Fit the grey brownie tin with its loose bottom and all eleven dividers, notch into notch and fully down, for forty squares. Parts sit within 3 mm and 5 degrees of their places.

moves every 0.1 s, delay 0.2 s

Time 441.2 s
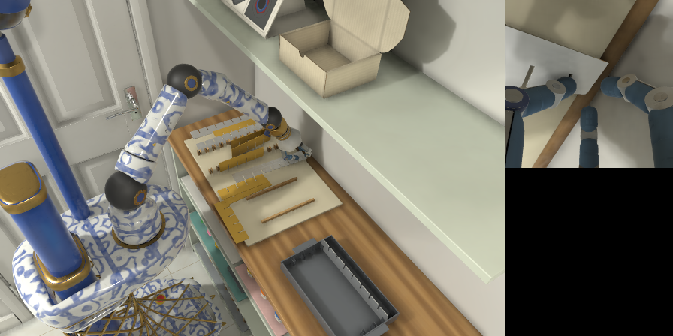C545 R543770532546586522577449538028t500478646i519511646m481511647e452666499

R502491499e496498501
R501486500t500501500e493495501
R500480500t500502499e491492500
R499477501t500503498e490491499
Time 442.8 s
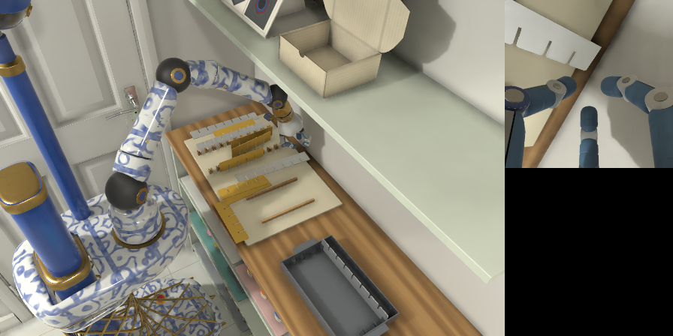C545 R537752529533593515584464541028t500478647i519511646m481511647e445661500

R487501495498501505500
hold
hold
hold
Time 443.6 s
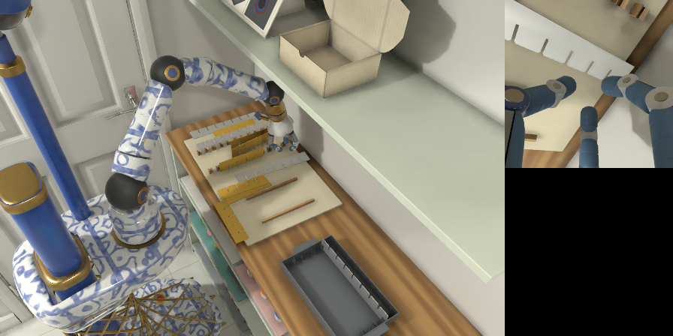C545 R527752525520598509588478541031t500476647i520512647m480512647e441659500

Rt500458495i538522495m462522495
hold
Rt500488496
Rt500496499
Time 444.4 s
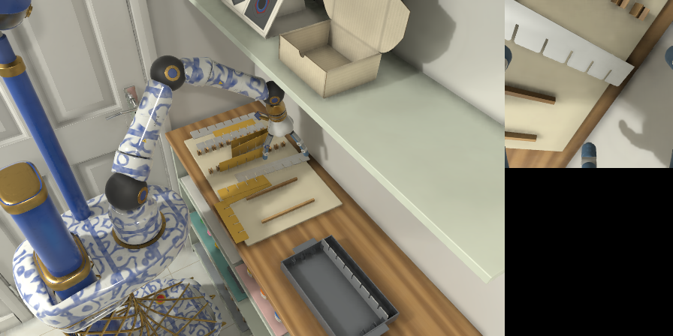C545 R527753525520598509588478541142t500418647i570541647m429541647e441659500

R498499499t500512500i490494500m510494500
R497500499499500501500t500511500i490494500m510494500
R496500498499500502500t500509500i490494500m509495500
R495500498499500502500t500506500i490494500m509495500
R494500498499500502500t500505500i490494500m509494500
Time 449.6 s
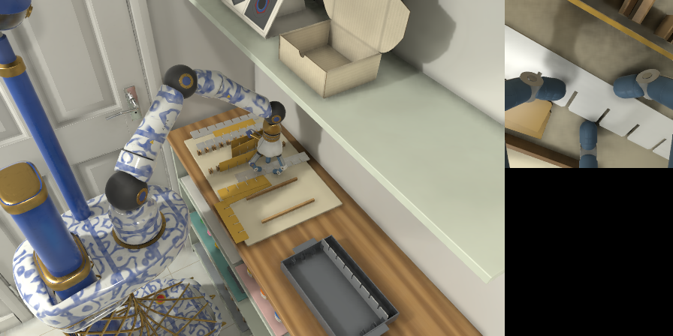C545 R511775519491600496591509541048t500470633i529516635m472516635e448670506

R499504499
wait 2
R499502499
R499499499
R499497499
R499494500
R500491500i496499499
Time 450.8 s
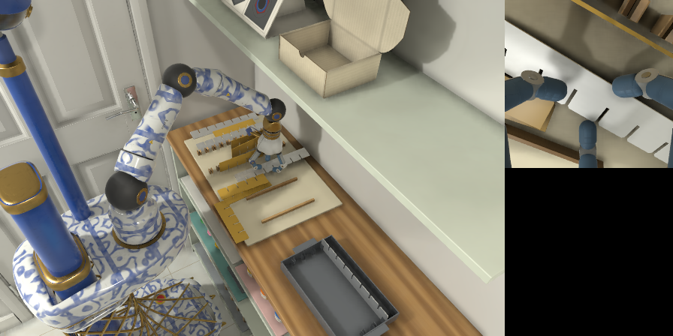C545 R511771519491600496591510540047t500470633i529515635m472515635e447669505

R500486500
R500488500
hold
Rt500501499i497499498m503499498
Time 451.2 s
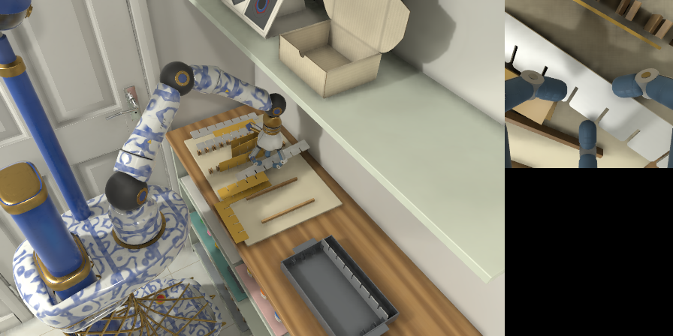C545 R511766519491600496591510541046t500470633i528515635m472515635e446666504

Rt500504498i495498496m504498496
Rt500502500i495497499m505497499
Rt500505500
Rt500501500i499500500m501500500
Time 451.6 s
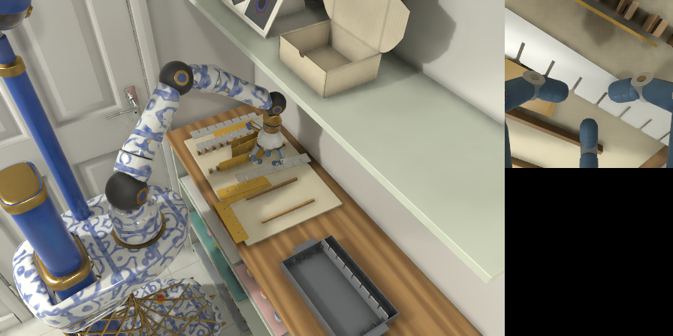C545 R511766519491600496591510541038t500472632i523513632m477513632e446666503

Rt500504499i496498498m503498498
Rt500499500i499500500m500500501
R500500499500501501500t500499501i501500501m499500501
R501502498500503501500t500495502i506503503m495503503
R502504498500503500500t500492504i510505504m491505504
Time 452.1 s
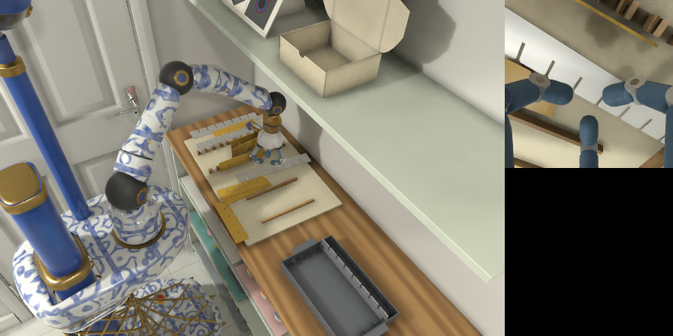C545 R511766519491599496591510540031t500475632i519511632m480511632e446666503

R501506499t500491504i510506504m491506504
R500507500500501500500m493504502
R500508500
R500508500t500499500
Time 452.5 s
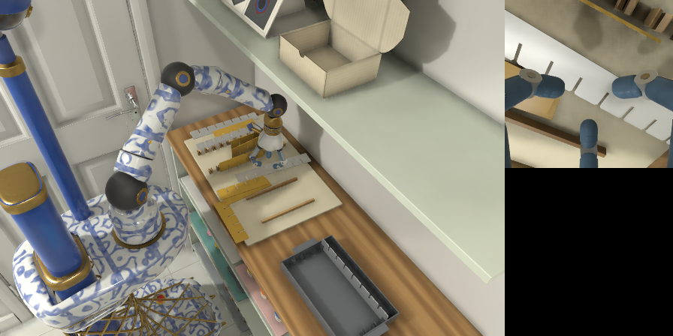C545 R511767518490599496592510538050t500466636i529516636m472516636e447667504

R500508500
R500508500e500505505
R500508499
R500507500
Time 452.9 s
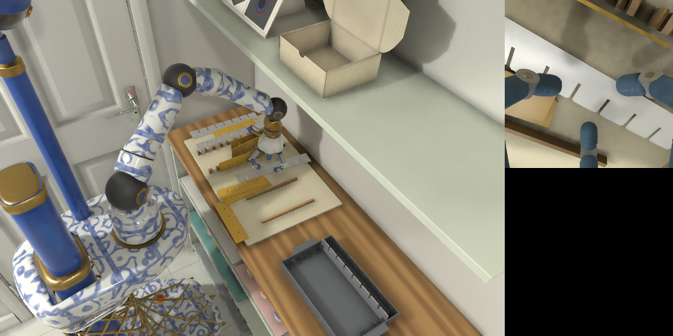C545 R511771518490599496592511537055t500465637i531518637m469518636e448668504

R500506500
R500505500
R500505500
R500504500
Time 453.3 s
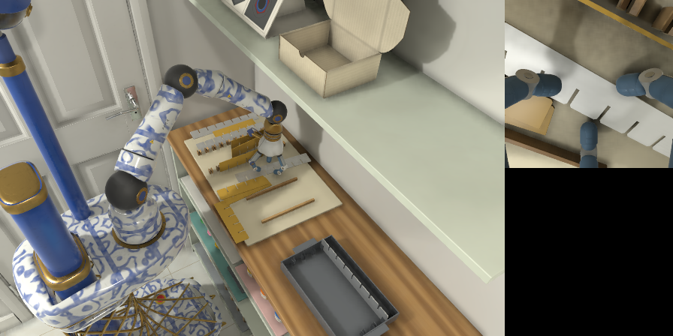C545 R511774518490599496592511537055t500465637i531518637m469518636e448670506

hold
hold
Rt500502498i498499498m502499499
Rt500503498i497499499m503499499
Rt500504498i495498498m505497498
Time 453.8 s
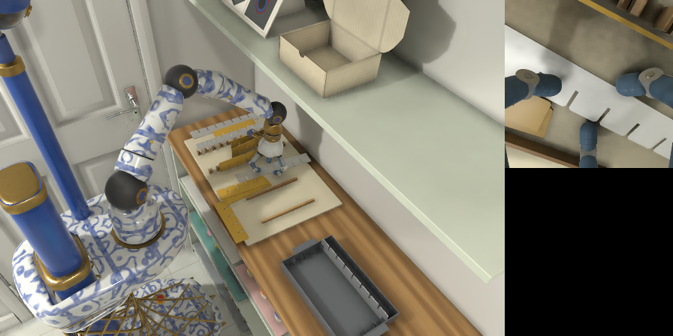C545 R511774518491599496592510537054t500465637i531517636m469517636e448670506

Rt500503499i495498499m506497499
R499503500i497498499m504498499
Ri496498499m505498499
R499504499
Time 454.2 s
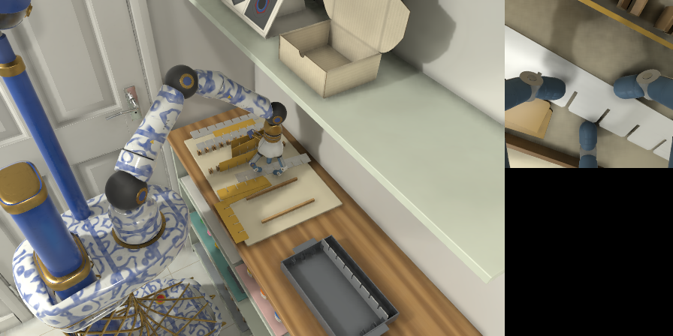C545 R511775518491599496592510537048t500469634i528516635m471516634e448671506

Ri497499500m503499500
Ri496499500m504499500
hold
Ri495498499m504499499
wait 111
R499502500
R499500500
R499499500
R498498500
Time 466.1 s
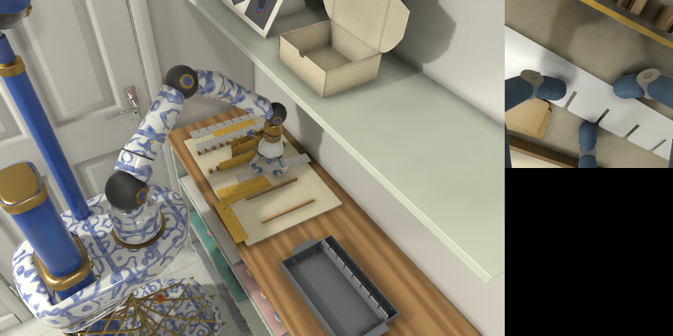C545 R511775518491600496592510537048t500470634i529516634m471515634e449671506

R498497502i496499499m505499499
R499496503
R500495502
R500494501
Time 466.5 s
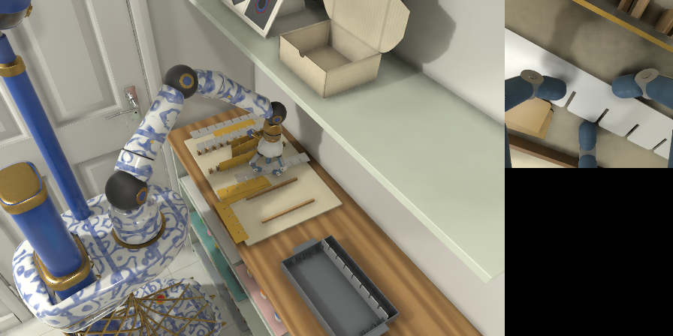C545 R511774519490599496592511537047t500469634i528515635m471515634e448670506

R499492501
R499492501
R500494500
hold
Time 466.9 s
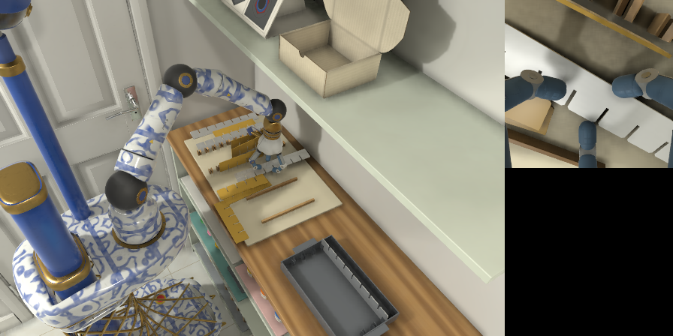C545 R511772519490599496592511537047t500470634i528515635m471515634e448669506

hold
hold
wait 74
R500503500
R500507500
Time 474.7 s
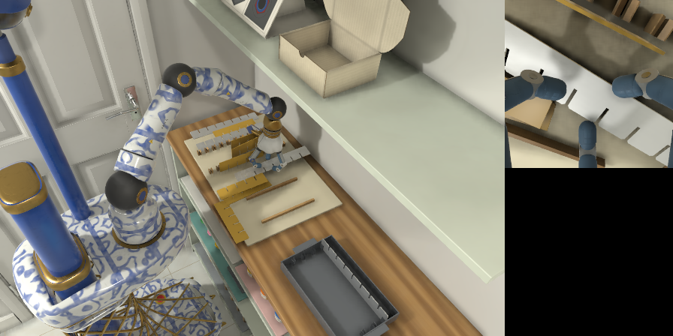C545 R511771519490599496592511537047t500470634i528515635m471515634e447669505

R500508500
R500507500
R500505499
R500504500
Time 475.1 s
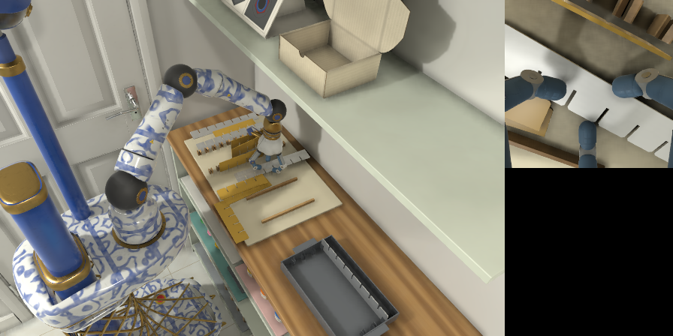C545 R511773519490599496592511537047t500470634i528515635m471515634e448670506

R500502502500501500500
R501500504500502500500
R502500505500503500500
R502500505500503500500
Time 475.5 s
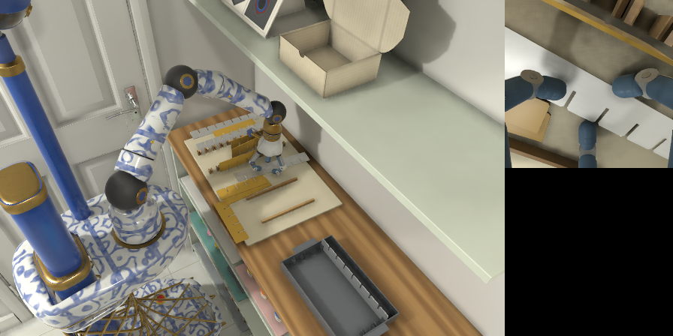C545 R511775520490599496593511536047t500470634i528515635m471515634e448671506

R502500505500502500500
R501500504500502500500
R501498502
R500496501
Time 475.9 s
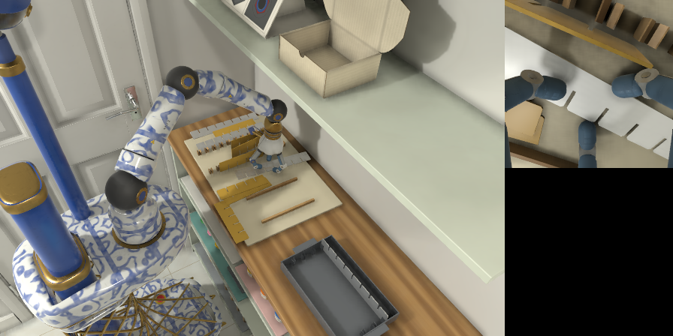C545 R511775522490599496594511533047t500470634i528514635m471515634e449672507

R500494500
R500493500
R500492500
R500491500
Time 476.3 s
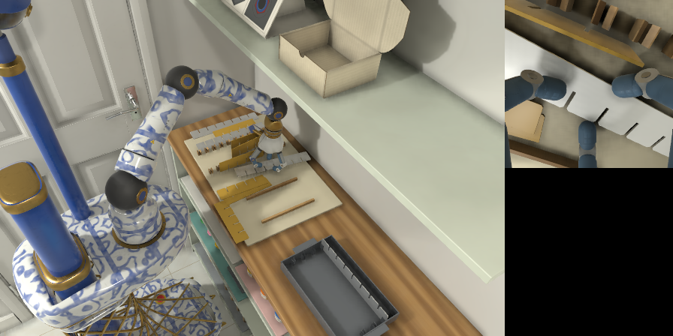C545 R511773522490599496594511532047t500470634i529515635m471515634e449672507

R500494500
R500497500
hold
hold
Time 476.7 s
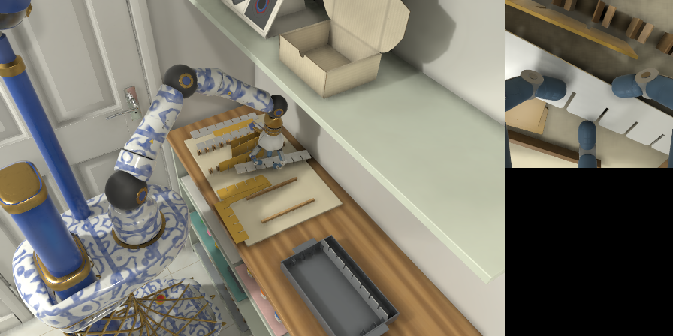C545 R512771522490599496594511532047t500470634i529515635m471515634e448670506

R500493500
R500487498
R502483491500499499500e494492496
R505483482499498498500
R508488469497498498500
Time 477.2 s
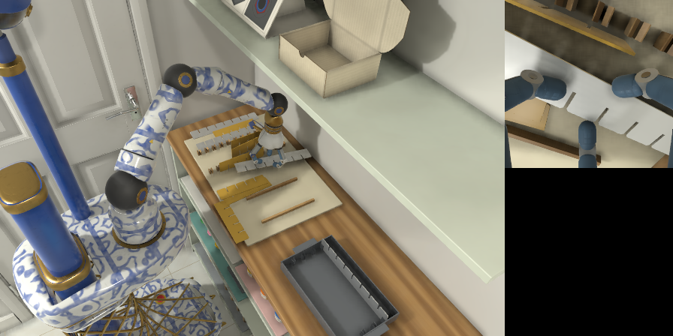C545 R512768522490599496594511532047t500470634i529515635m472515634e447669505

R511494459496497497500
R512499452496496497500
R512499450496496496500
R513499448496497496500
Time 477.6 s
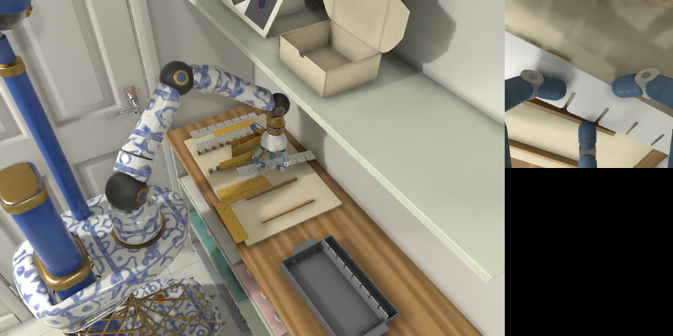C545 R515763510493600493593509535047t500470634i529515635m472515634e447665502

R513499448496496496500e506493490
R512500449496496496500
R512500452496497496500
R510502459497497496500
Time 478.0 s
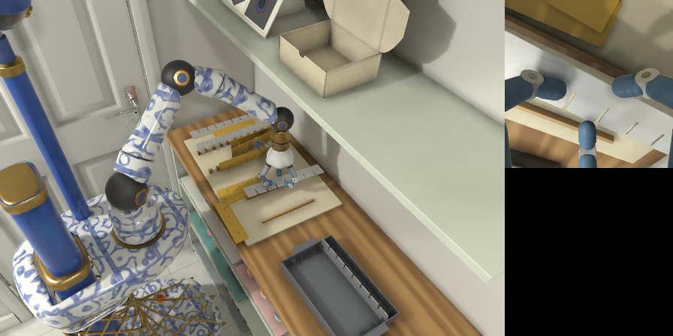C545 R520763489499599488592506540047t500470634i529515635m472515634e449661497

R508505467497498497500
R505510479498498498500
R502515490497499498500
R500515499492500496500
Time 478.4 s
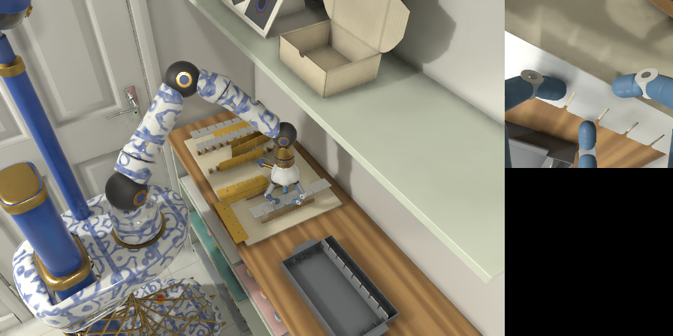C545 R524764472504599485590503544047t500470634i529515635m472515634e453659492

R499512503487500493500
R498508504486500492500
R498507503488500493500
R499505502491500495500
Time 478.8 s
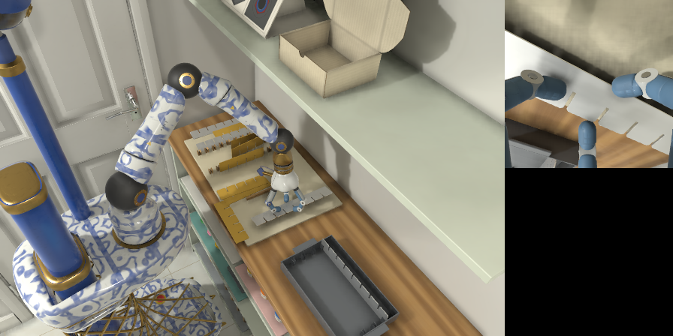C545 R525769469508597477590503544047t500470634i529515635m472515634e452663497

R499504501493500497500
R499503500
Re497506506
R500502500
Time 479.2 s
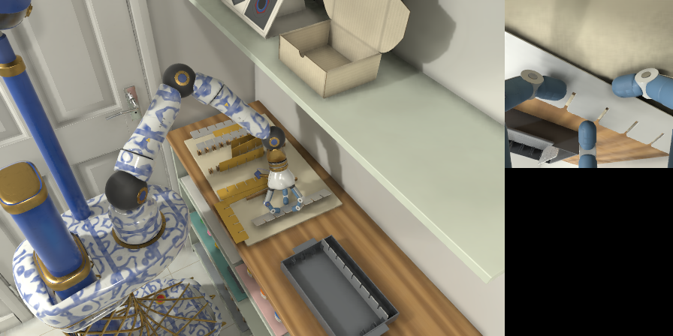C545 R525772470517591461590502544047t500470634i529515635m472515634e447670506

Rt500501499
R500500500t500499500i498500500m503500499
R499499501t500497502i501502502m500502501
R499497502t500494505i504504505m497504504
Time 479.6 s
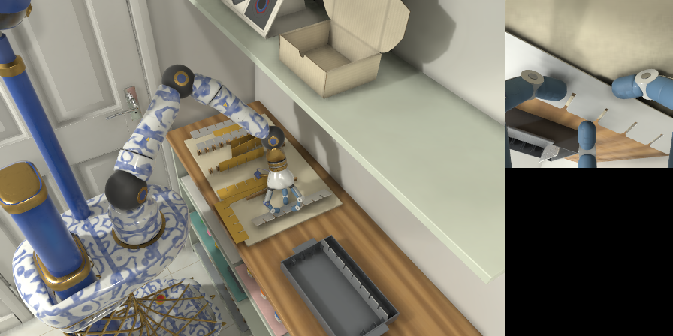C545 R524772470517590461590502544047t500470633i528515634m471515635e446671508

R499495502t500496503i504503503m498503503
R499493503t500494506i507505507m495504506
R498490504t500497502i503502502m499501501
R497485507t500494506i504502505m496502505
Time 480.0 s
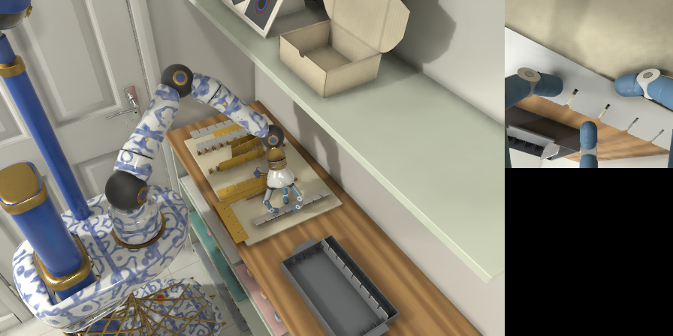C545 R524771471517590461590502544054t500465637i530517638m469518638e445671508

R496482508t500496503
R496478509
R495476511
R495475511
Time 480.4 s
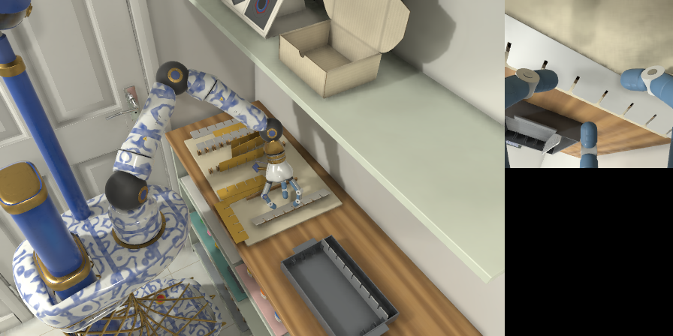C545 R523765473517590461590502544066t500459643i536521643m465521643e442668507

R496477510
R498485506
R499495502
hold
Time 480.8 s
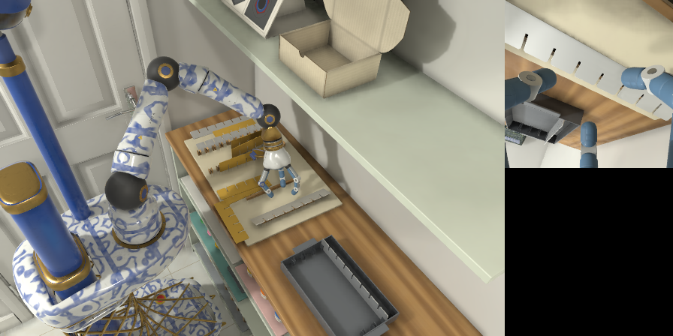C545 R521755477517590461590502544067t500459643i536521644m464521644e437663506

hold
Rt500498501i501501500m499501500
Rt500488505i510506504m490506504
Rt500474506i522513505m478513505
Rt500466503i529517503m471516503
Ri525515499m475515499
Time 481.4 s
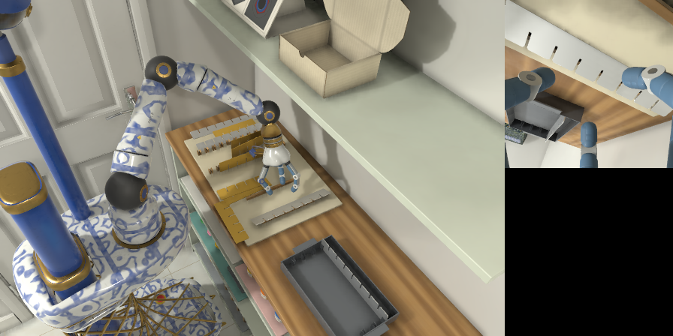C545 R521754478517590460590502544073t500455645i538522645m462522645e436663506

Rt500486498
Rt500492498m493504498
Ri502501499
Rt500498499
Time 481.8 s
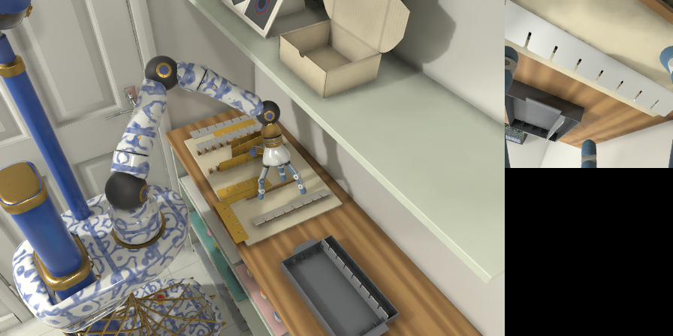C545 R521754478517590460590502544142t500421648i569540647m431540647e436663506

R500500500500498501500t500510500i496497500m505497500
R501500499501496502500t500513500i491494500m510494500
R503500498502493504500t500511500i490494500m510494500
R504501497504490506500t500508499i491495499m509495499
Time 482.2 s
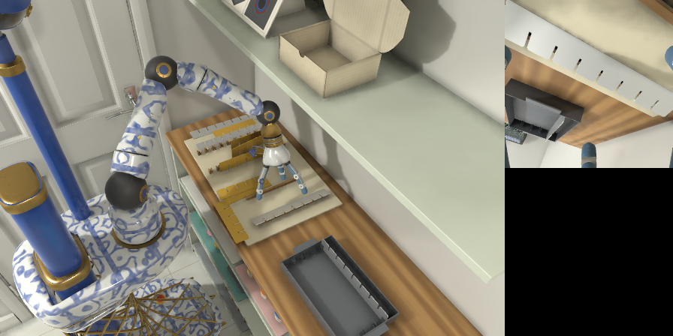C545 R521754478517590461589503545142t500419647i570540647m430540647e436663506

R504501496505486508500t500506500i491495500m509495500
R505502496506482510500t500505500i490494500m510494500
R506502495508479511500t500505500i489494500m510494500
R507502495509476512500t500507500i490494500m510494500e522488471
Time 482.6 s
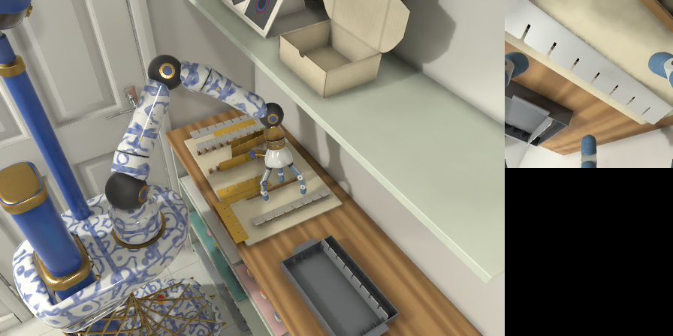C545 R522755477514593467582507557116t500433647i557533647m443533647e440659501

R506502494510474511500t500508500i490494500m510494500e521490470
R506502495511474510500t500508500i490494500m510494500e521492470
R506502495512474509500t500508500i490494500m510494500e521494469
R506502494512473508500t500508500i490494500m510494500e521496471
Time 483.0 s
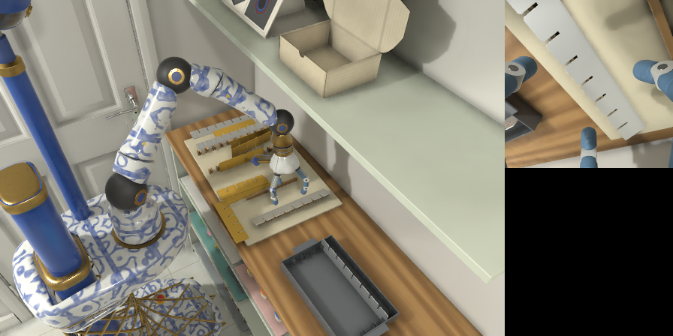C545 R524756476507598482557511581092t500441647i545526647m455526647e449654489

R506502494513473506500t500509500i489494500m511494500e520498472
R506502494513473505500t500510500i490494500m510494500
R506503495514473504500t500512500i495497500m505497500
R507503494514473503500t500512500i496498500m504498500
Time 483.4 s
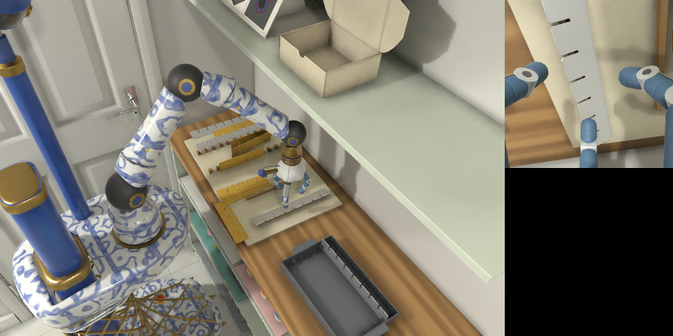C545 R526757474498600501522500598067t500451647i533519647m467519647e458653477

R507503494515475501500t500512500
R506503495514477500500t500507498i488494496m512494496
R505503495513480499500t500502500i499500500m501500500
R505502496511483499500t500502500
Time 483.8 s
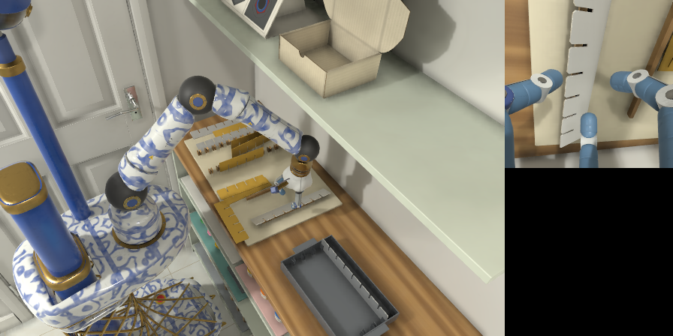C545 R529759472489598519485480597048t500466647i527515647m473515647e466655466

R504502496508487499500
R502501498506491499500
R501501499504495500500
R501500499502498500500m499500500
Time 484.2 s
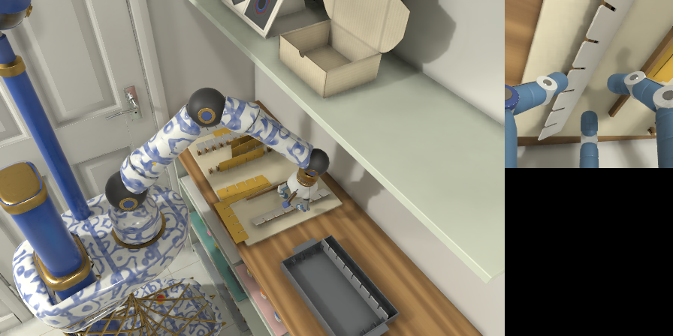C545 R531760471484594531461465586042t500470647i525515647m475515647e472658459

hold
hold
hold
hold
hold
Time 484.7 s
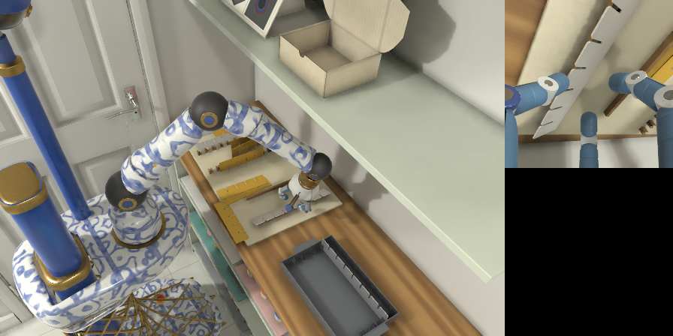C545 R531760471483593534457462582043t500470647i525515647m474515647e473659457

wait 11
R497507501500499500500
R495514502500498500500
R496517502
R499515501
R500512501
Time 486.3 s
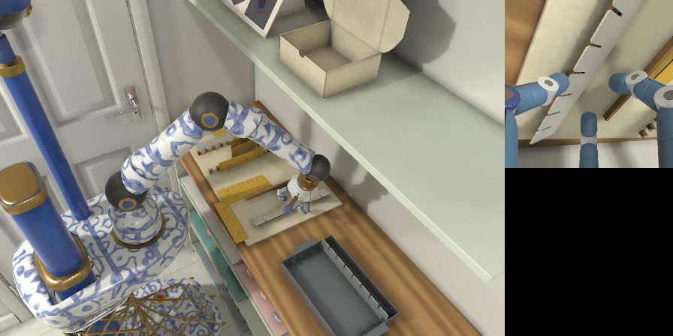C545 R530763471482593533456462582043t500470647i525515647m474515647e473659457

R499509502
R497505503
R497502504t500501500i499499500m502499500
R497498505499500499500i500499500m501500500
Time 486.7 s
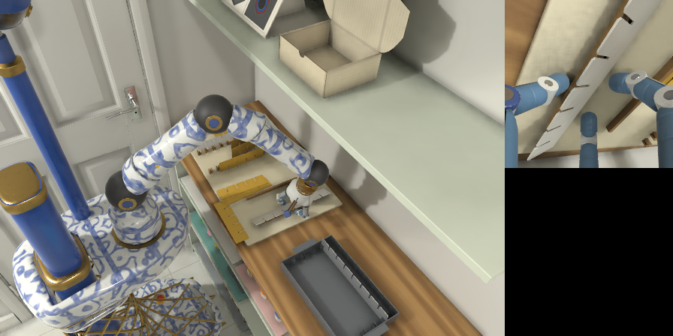C545 R530768472482593533456462581043t500470647i525515647m474515647e475661458

R498496505498500499500t500502500i498499500m502499500e494496509
R498495505496500498500t500504499i495497498m505497498
R498496505494500497500t500509497i489494496m511493496
R497497505493500496500t500513495i484491493m516490493
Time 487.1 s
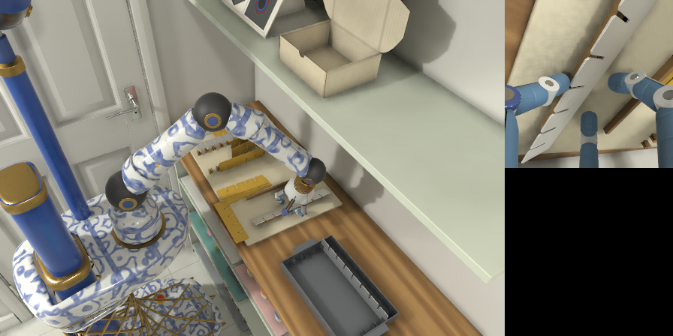C545 R528768473483593532456464582042t500471647i525514647m475515647e474660459

R497497504492500496500
R497497504491500496500t500510497i488493495m512494495
R497496504491500495500t500505499i494497498m505497498
R498496504491500495500t500506499i494497498m505497498
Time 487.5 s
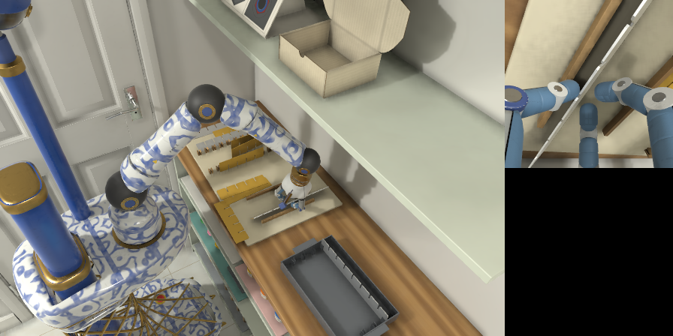C545 R528767475488597523454474585012t500483642i511506641m489506641e470657464

R498496504492500495500t500506498i494496497m506497497
R498497503492500496500
R498497503493500496500t500507498i492496497m508496497
R499498503493500497500
